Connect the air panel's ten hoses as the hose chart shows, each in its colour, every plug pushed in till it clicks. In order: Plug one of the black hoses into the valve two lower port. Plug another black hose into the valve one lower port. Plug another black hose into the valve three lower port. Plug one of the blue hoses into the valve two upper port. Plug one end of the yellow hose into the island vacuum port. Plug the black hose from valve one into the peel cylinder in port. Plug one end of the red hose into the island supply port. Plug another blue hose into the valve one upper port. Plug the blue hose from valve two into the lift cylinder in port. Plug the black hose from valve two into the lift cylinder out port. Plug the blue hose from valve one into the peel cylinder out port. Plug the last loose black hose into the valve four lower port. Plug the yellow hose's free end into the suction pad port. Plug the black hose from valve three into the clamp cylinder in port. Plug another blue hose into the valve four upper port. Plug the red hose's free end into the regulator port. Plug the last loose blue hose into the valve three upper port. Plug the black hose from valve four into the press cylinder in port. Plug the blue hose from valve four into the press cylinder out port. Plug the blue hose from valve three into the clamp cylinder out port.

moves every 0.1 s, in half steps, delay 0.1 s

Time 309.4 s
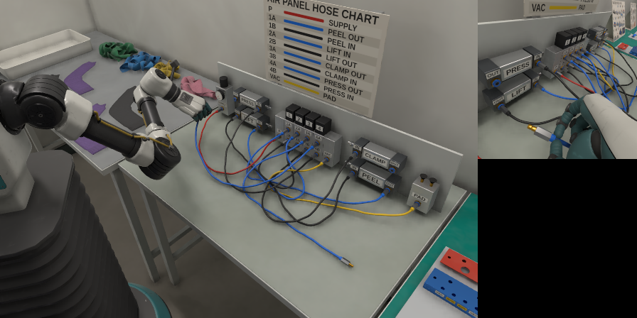C538 R456679544518591537590500456000t518537607i520553608m507545562r490543556l478542551e431660461

R550500545487532507500t503522485i504481485
R548504544486528510500t504524483i505479483
R545510542488524509500t504525482i505478482
R538512536490518509500i505478483
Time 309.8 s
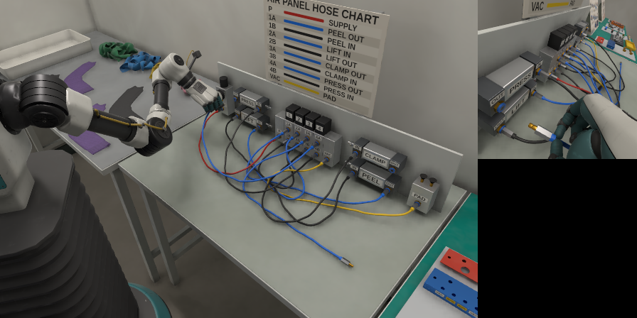C538 R468679554519595524577500437000t517537606i519552607m507545563r490543556l478542551e423654482

R530512528493512506500
R518508516
Ri505478482
R500498498501500498500
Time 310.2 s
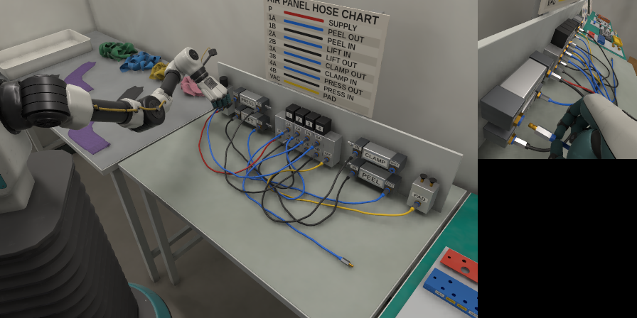C538 R474682560516597516571500429000t517538607i519552608m507545563r490543556l478542551e417644495

Rt503521485i504481486m500501499l500500499
Rt502517489i503485490m500501498r500501499l500501498
Rt502513492i503488493l500501499
hold
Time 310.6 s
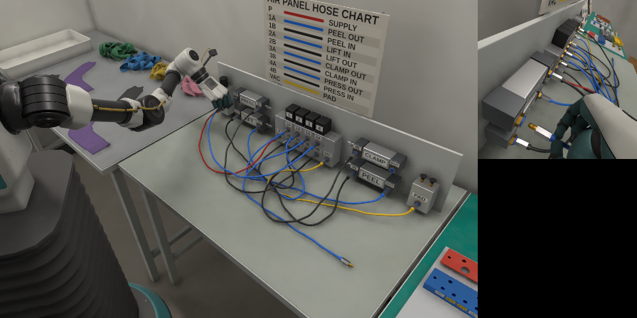C538 R475682560517597517571500429000t517537607i519552608m507546562r490543555l478542550e417644496

R499494494i503488493m500499501l500500501
hold
hold
hold
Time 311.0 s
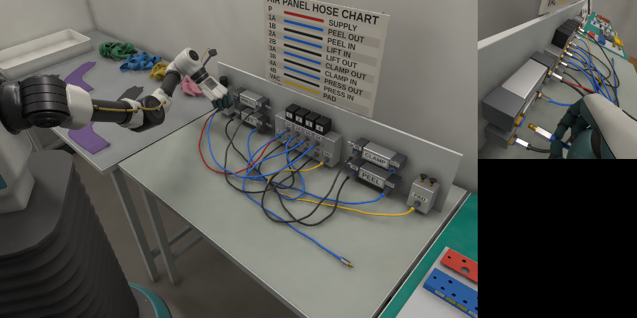C538 R475682560517597517571500429000t517537607i519552608m507545562r490544555l478543550e417645495

R501496498r500499501l501499500
R504496501
R505494503
R505494505
R505496503
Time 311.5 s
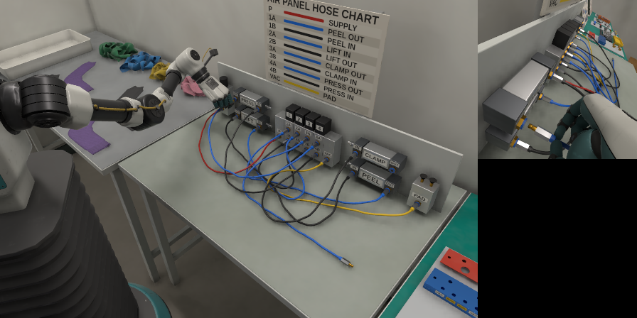C538 R476682561517597517571500429000t517537607i519552608m507545562r490543556l478542550e417644496

R505496503
hold
hold
Rt502515491i503487492
